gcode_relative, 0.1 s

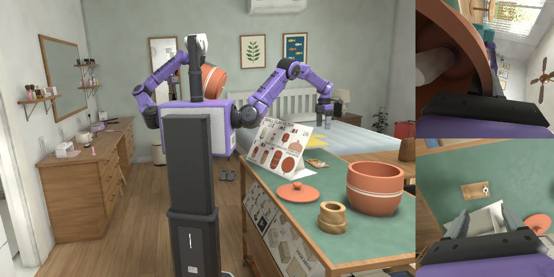R 448 -601 245, 0 0 -100, -89 -45 0, 72. L 468 22 596, 1 -94 -34, -1 -34 94, 14. Base. Camera -1206 -436 601, 92 29 -25, 28 -96 -6

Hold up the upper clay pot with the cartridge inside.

T2 G91 G1 X0.0 Y0.0 Z0.0 A0.0 B0.0 C0.0 S0.0
